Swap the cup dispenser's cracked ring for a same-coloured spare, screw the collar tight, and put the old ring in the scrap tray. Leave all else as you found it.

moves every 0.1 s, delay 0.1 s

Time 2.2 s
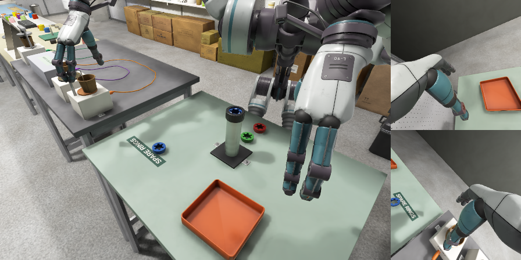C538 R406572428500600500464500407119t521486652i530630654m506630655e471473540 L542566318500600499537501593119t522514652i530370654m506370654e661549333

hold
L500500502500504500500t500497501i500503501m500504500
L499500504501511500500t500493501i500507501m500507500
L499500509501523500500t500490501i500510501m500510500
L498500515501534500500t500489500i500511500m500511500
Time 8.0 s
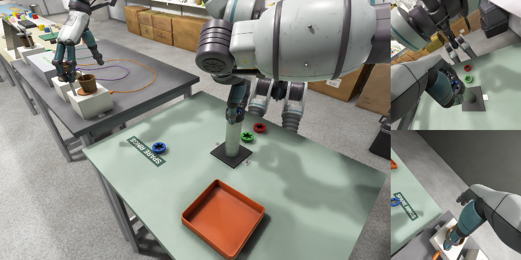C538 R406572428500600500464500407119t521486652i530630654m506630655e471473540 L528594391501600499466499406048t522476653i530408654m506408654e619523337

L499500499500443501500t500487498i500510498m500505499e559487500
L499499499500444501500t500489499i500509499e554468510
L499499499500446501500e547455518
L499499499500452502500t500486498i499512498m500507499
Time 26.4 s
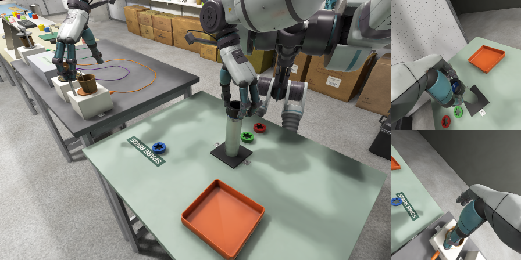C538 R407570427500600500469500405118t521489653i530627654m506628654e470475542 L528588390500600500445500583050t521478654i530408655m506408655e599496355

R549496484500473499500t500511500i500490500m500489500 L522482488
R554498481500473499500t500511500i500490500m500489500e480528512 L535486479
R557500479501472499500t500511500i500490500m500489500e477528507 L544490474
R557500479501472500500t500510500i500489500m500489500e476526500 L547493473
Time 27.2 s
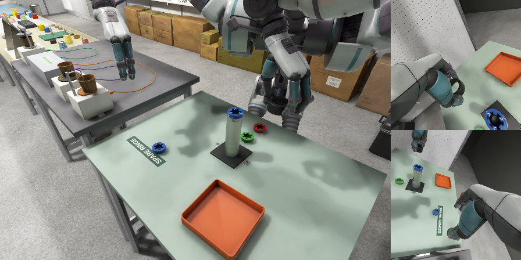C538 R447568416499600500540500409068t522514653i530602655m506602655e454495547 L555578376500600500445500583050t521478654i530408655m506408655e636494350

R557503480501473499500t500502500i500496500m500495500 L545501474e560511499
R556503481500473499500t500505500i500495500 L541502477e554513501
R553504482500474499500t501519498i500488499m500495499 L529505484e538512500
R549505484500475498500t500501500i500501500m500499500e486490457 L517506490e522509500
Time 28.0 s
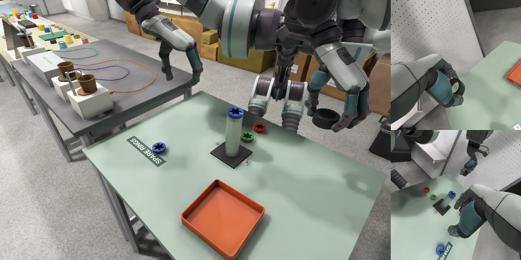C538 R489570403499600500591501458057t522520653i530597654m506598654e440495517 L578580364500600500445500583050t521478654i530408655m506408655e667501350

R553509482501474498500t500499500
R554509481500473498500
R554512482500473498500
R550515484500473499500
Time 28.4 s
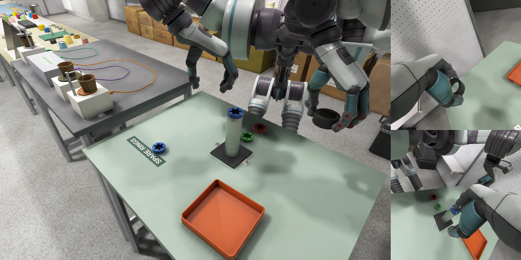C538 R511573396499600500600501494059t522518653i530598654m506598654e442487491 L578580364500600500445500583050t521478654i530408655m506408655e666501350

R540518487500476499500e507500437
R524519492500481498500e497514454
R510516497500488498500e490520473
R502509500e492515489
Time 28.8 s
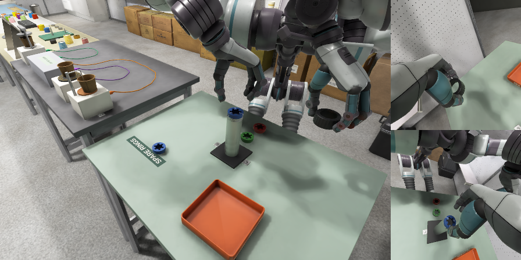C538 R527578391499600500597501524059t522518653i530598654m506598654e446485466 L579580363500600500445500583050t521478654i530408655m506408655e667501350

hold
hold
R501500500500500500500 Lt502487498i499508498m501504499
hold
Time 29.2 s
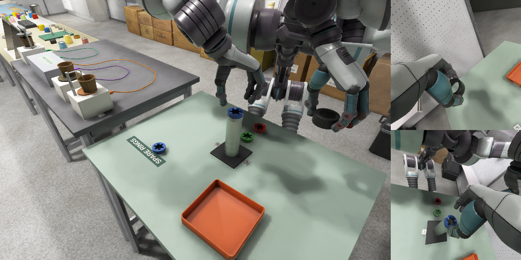C538 R528581391500600500595500531059t522518653i530598654m506598654e444489463 L578580364500600500445500583050t521478654i530408655m506408655e667501350

hold
R499500500
R499500500 L500500500
hold
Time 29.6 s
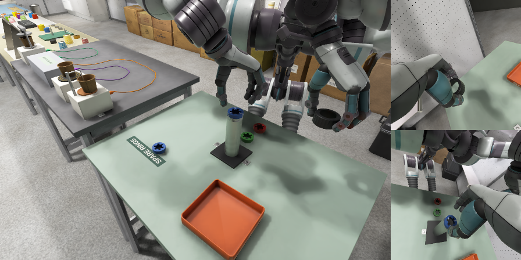C538 R528582391500600500595500531059t522518653i530598654m506598654e444489463 L578580363500600500445500583050t521478653i529408654m506408655e667501350

hold
R499507499t500501500
R499513499t500504500i500498500m500499500
R499521499t500502500i500499500
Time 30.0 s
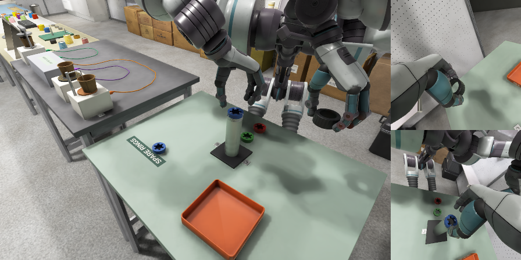C538 R527583391500600500595500531059t522519653i530598654m506598654e444489463 L578580364500600500445500583050t521478653i529408654m506408655e667501350

R500523499t500504500i500496500m500496500
R500520499t500506500i500493500m500493500
R500513500t500510500i500490500m500490500
R500506501t500501500i500499500m499500500
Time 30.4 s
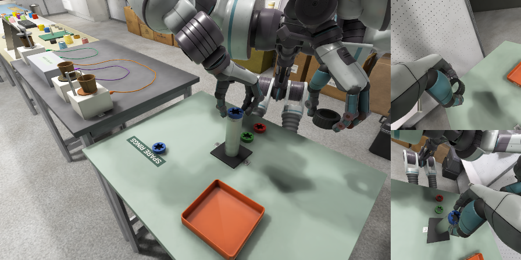C538 R527592390500600500595500531048t522524653i530592654m506593654e443492459 L578580363500600500445500583050t521478653i529408654m506408655e667501350

Rt500504499i500498500m500500499
R500501500t500507498i500496499m500500499
Rt500509498i500494499m500496499
Rm500497500
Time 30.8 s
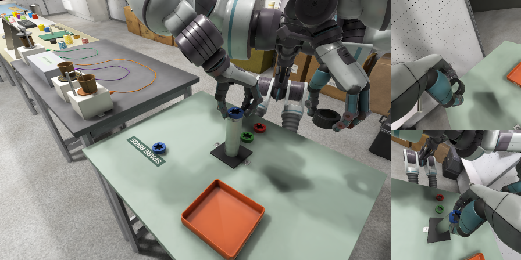C538 R527593391500600500595500531042t521528653i530590654m506590653e443492459 L578580364500600500445500583050t521478653i529408654m506408655e667501350

Ri500495499
Rt501508499 L500500500
hold
hold
R501500500
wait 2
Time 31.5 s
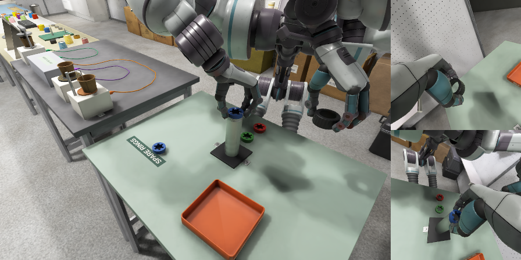C538 R527593391500600500595500531041t522528653i530589654m506589654e443492459 L578580363500600500445500583050t521478653i529408654m506408655e667501350

R501493500500501500500
R501487499500503500500
R499487491500506500500e500497506
R496492482500508500500e501500498
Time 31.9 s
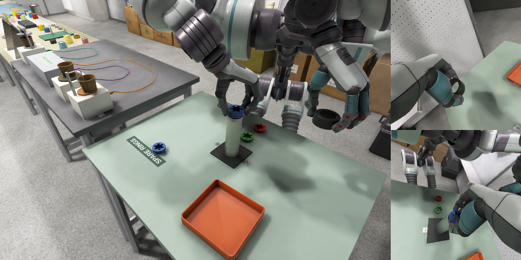C538 R527589390500600500596500529040t522528653i530589654m506589654e444491460 L578580363500600500445500583050t521478653i529408654m506408655e667501350

R491502468500509500500i500494499m500498500e497510486
R488510456500510500500e495517477
R486517450500510500500e493526470
R486519449500510500500e494526470
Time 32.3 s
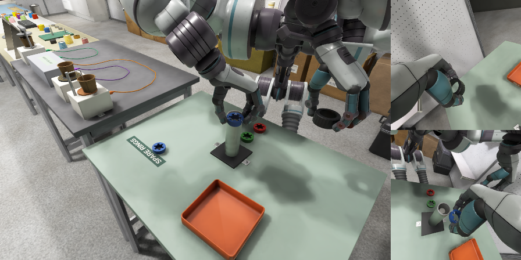C538 R524590376500600501599500516040t522528653i530589654m506589654e443494455 L578580364500600500445500583050t521478653i529408654m506408655e667501350

R487519449499509500500e494529470
R487520450499509500500e496528470
R487523451499510501500e499527470
R487524451499510501500e499528472
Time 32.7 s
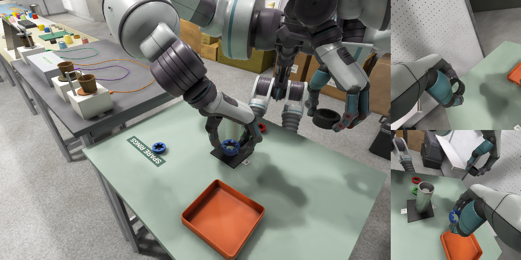C538 R519598356500600501600499503040t522528653i530589654m506589654e441505442 L578580364500600500445500583050t521478653i529408654m506408655e667501350

R488526452498510500500e500530472
R488529454498510500500e499534474
R490533460499509500500e501532475
R491535468499509501500e500531480
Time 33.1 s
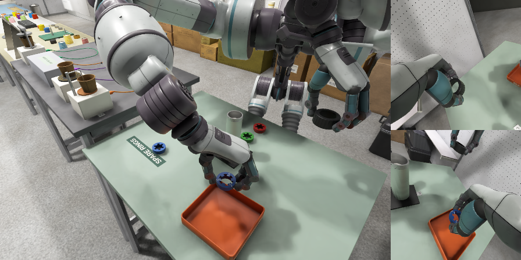C538 R515609337500600501599500489040t522528653i530589654m506589654e442517431 L578580363500600500445500583050t521478653i529408654m506408655e667501349

R495529480499507501500e496527491
R498522492499505500500
R500511499
hold
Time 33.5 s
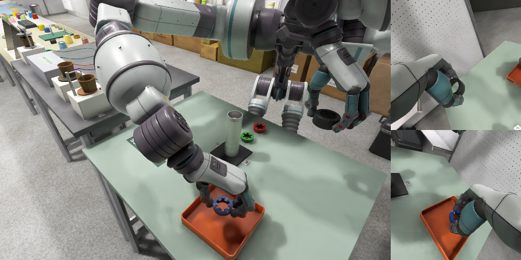C538 R513620330501600501598500480040t522528653i530589654m506589654e441528425 L578580363500600500445500583050t521478653i529408654m506408655e667501349

R501500501499500501500
hold
R500500500m501497499
R500503500
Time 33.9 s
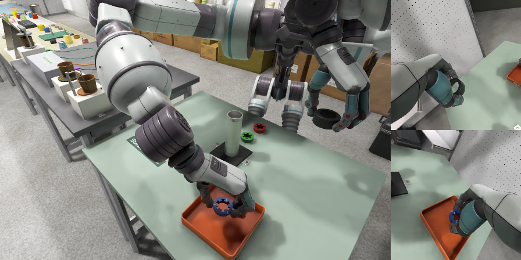C538 R513620330500600500598500480040t522528653i530589654m506589654e441528425 L578580363500600500445500583050t521478653i529408654m506408655e667501350

R500509500
R500515500
R500519500
R500518500
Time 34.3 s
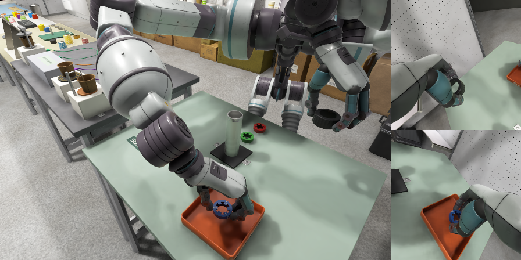C538 R513624330500600500598500480040t522528653i530589654m506589654e441529424 L578580363500600500445500583050t521478653i529408654m506408655e667501350

R500514500
R500509500e497509501
R500507501e498507500
hold
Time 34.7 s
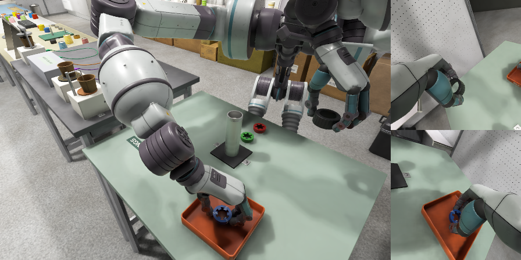C538 R513630330500600500598500480040t522528653i530589654m506589654e441533423 L578580363500600500445500583050t521478653i529408654m506408655e667501350

R500503500
R500503500500500500500
Lt500488498i500508499m500504499
hold
Rt500506499i499496499m500498499
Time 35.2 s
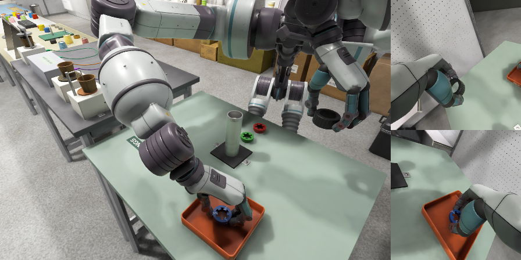C538 R513630330500600500598500480040t522528653i530589654m506589654e441533423 L578580364500600500445500583050t521478653i529408654m506408655e667501349

Rt500502500i500499500m500499500
R499502500t500499500i500501500m500501500
hold
Rt500499500i500501500m500501500
R500502500t500499500i500501500m500501500
Rt500496500i500504500m500504500
Rt500491500i500509500m500508500
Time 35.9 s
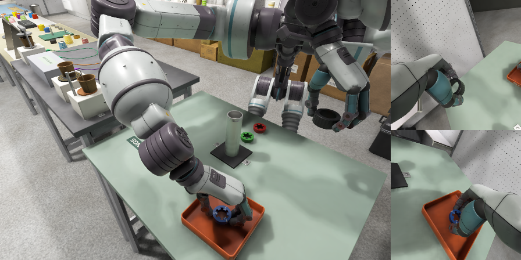C538 R513630330500600500598500480043t522527653i530591654m506590654e441533423 L578580364500600500445500583050t521478653i530408655m506408655e667501349

R500500500t500489500i500510500
R500493500500497500500t500489501i500510501
R500484500500493500500t500494501i499507501m500501501
R499475501500487500500t500500501i499500500
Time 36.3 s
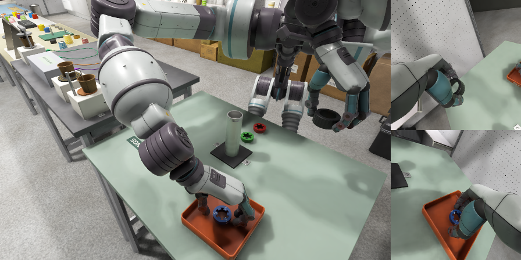C538 R513630330500600500598500480059t522519653i530599654m506597654e441533423 L578580363500600500445500583050t521478653i530408655m506408655e667501349

R496473505500482500500t500503500i500496500
R487478518500479500500i500495500e495499509
R477485532500479500500e488503518
R468492543501479500500e483504527
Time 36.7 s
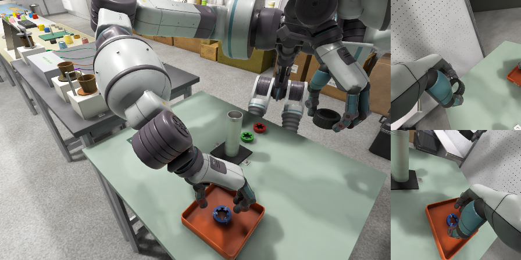C538 R511619333500600499600500504061t522517654i530599655m506598655e441531424 L579580363500600500445500583050t521478653i530408655m506408655e667501350

R466493548501479500500e483500531
R465496550501478500500e483503532
R466496550501478500500
R465496549502478500500
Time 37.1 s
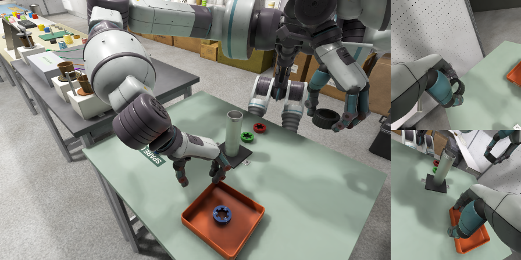C538 R499617348500600499596500529060t522517653i530598655m506598655e434532436 L578580364500600500445500583050t521478653i530408655m506408655e667501349

R465498549502479500500e487501533
R465499549502479501500e487503535
R465499550501478501500e488505535
R466499550501478501500
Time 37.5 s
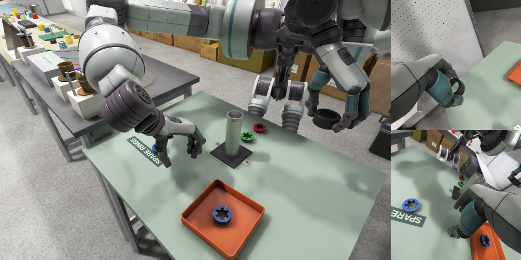C538 R485616367501600499583500556060t522517653i530598655m506598655e427533450 L578580363500600500445500583050t521478653i530408655m506408655e667501349

R466502549502478500500
R469504545502479500500
R473507539501480501500e493509529
R482511526501484501500e496507516
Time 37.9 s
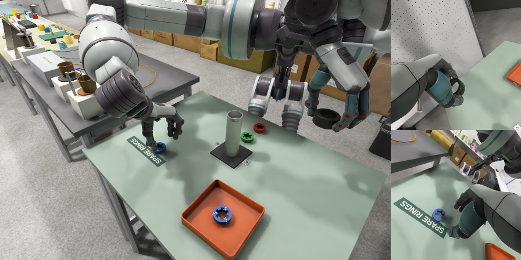C538 R469616389501600499559500580060t522517653i530598655m506598655e423535465 L578580364500600500445500583050t521478653i530408655m506408655e667501350

R491513513501489501500e499505502
R498509503501494501500e500501497
Lt502487498
hold
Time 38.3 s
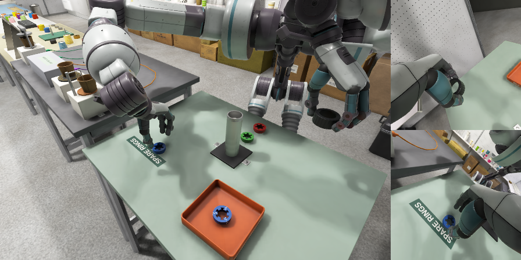C538 R464620396501600499545500589060t522517653i530598655m506598655e422537469 L578580363500600500445500583050t521478653i530408655m506408655e667501350

hold
hold
hold
R499507500t500502500i500498500m500499500
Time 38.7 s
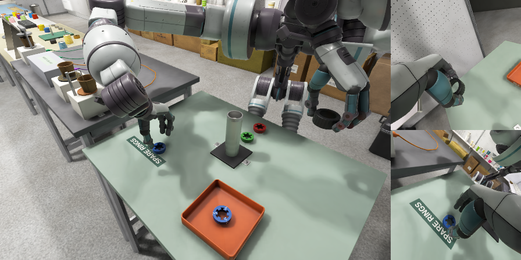C538 R464620396500600500545500589060t522517653i530598655m506598655e422537469 L578580364500600500445500583050t522478653i530407655m506408655e667501350

R498514500t500503500m500498500
R498521500t500501500
R498523500t500503500i500496500m500495500
R499521500t500506500i500493500m500493500
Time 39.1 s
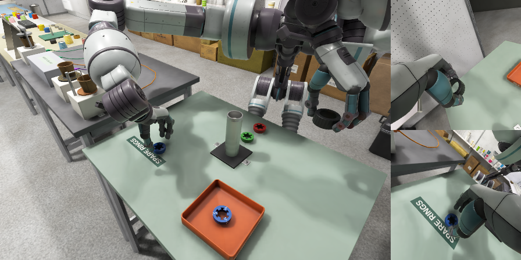C538 R464624396500600500545500589057t522519653i530596655m506596655e422539468 L578580363500600500445500583050t522478653i530407655m506408655e667501350

R499514501t500509500i500490500
R500506500t500510500i500495500m500494500
Rt500504500i500495500m500495500
Rt500501499i500498499m500499499
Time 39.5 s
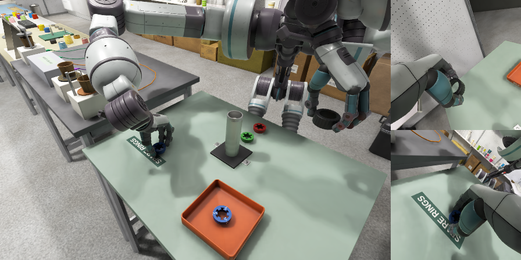C538 R463631396500600500545500589043t522526654i530589655m506589655e422540466 L578580363500600500445500583050t522478653i530407655m506408655e667501349

Rt500505499i500495499m500499499
Rt500509498i500494499m500499499
Ri500495499
Rt501510498i500493499m500497499
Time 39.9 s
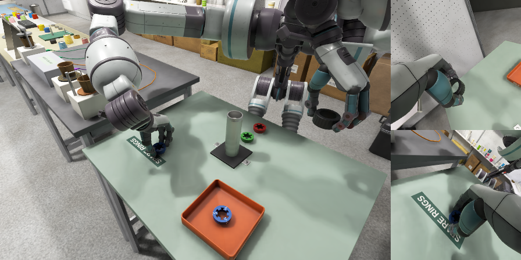C538 R463631396500600500545501589042t521525653i530587655m506588654e422540466 L578580363500600500445500583050t522478653i530407655m506408655e667501350

R500497500501501500500
R500489500500503500500e499500506
R505475499500507500500t501509499e499496510
R514462498500511500500e500491510
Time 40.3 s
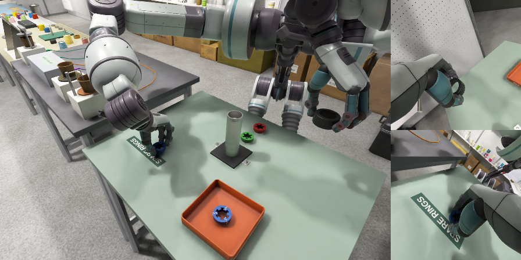C538 R463629396500600500546500589041t521526653i530587655m506588654e422540467 L578580363500600500445500583050t522478653i530407655m506408655e667501350

R525454497500513500500e502485506
R533453496500514500500e503482504 Lt500488498
R538455496500515500500e503483503
R542458495501515499500e504484498
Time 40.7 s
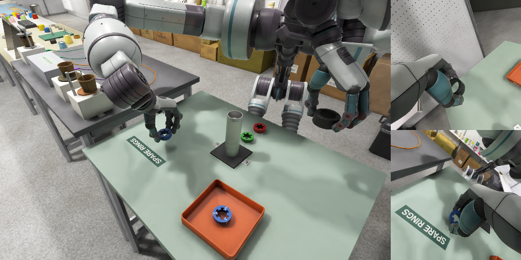C538 R472613395499600500561501580041t521526653i530587655m506588654e422535470 L578580364500600500445500583050t522478653i530407655m506408655e667501350

R545461495501514499500e504484496
R547465495500514499500
R550467495500515499500
R551470495500515499500
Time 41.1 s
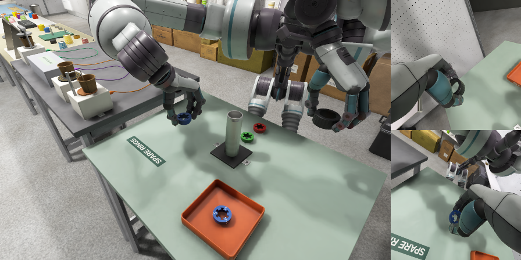C538 R490596393499600500575501566041t521526653i530587655m506588654e424528469 L578580363500600500445500583050t521478653i530407655m506408655e667501350

R553474494500515499500e508483487
R555478493500515499500e508484485
R554485494500514499500e509483484
R551492495499514499500e509485485
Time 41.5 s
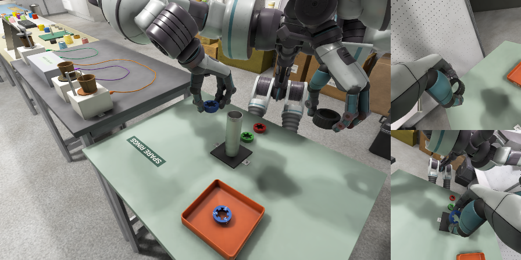C538 R511585392499600500587501549041t521526653i530587655m506588654e428519464 L578580363500600500445500583050t521478653i530407655m506408655e667501350

R539502496499512498500e506492489
R522509498499509498500
R507511499500506498500
R501507500
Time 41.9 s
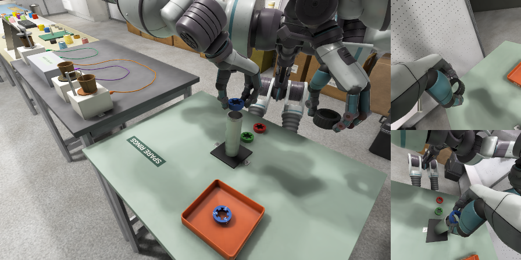C538 R527585391499600500594501534041t521526653i530587655m506588654e431514459 L579580363500600500445500583050t521478653i530407655m506408655e667501350

hold
hold
Rt502509499m500497500
hold
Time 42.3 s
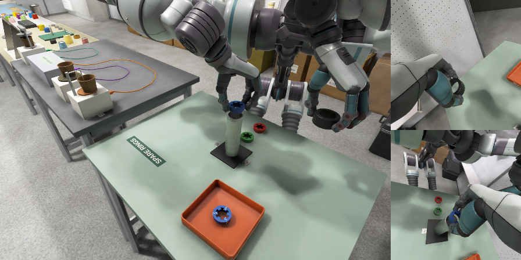C538 R527586391500600500595500531041t521526653i530587655m506588654e430515459 L578580363500600500445500583050t521478653i530407655m506408655e667501350

hold
Rt501507499i500495499m500498500
hold
hold
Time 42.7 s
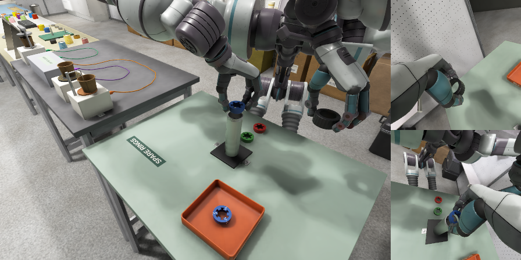C538 R528586391500600500595500531041t522526653i530587655m506587655e430515459 L578580363500600500445500583050t521478653i530407655m506408655e667501350

R499502500
R498504501
R498506501
R499506501
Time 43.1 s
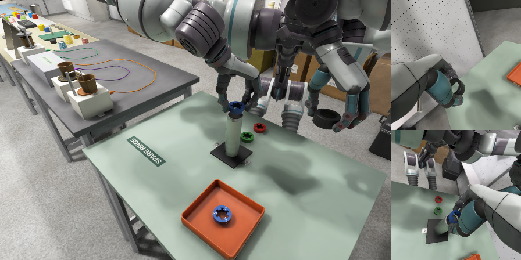C538 R527587391500600500595500531041t522526653i530587655m506587655e430516459 L578580363500600500445500583050t521478653i530407655m506408655e667501350

R500505500
R500505500
R500505500
R500505500
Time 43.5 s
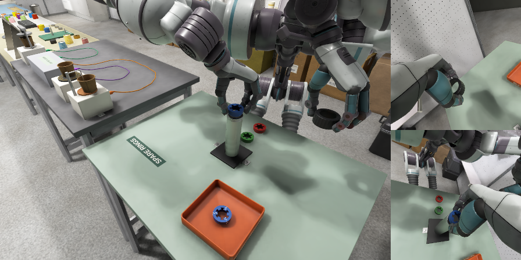C538 R527589391500600500595500531041t522526653i530587655m506587655e430516459 L578580363500600500445500583050t521478653i530407655m506408655e667501350

R500505500
R500506500
R500506501
R500505501
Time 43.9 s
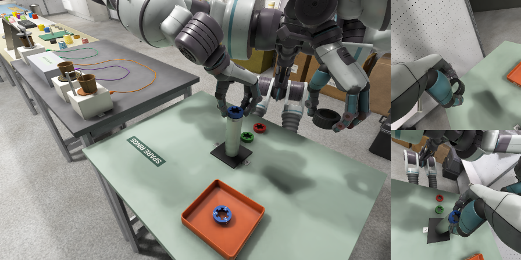C538 R527591391500600500595500531041t522526653i530587655m506587655e430517459 L578580363500600500445500583050t521478653i530407655m506408655e667501350

R500503500
hold
Rt501508499i499494499m500498499
Rt501509499
Rt501510498i499493498
